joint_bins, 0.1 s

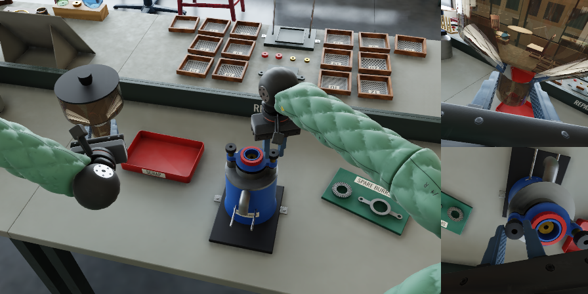R joints 117 40 -113 96 -70 84 23, 817 -200 247, 0 0 -100, -46 89 0, 27. L joints 133 36 -121 137 -138 109 -59, 668 181 371, 86 48 -16, 49 -87 0, 47. Torso joints 505. Base. Camera 103 -318 1016, 65 24 -72, 31 -95 -4

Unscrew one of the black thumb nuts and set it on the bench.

126 128 130 128 127 129 87 0 128 128 128 128 128 128 128 87 128 128 128 128
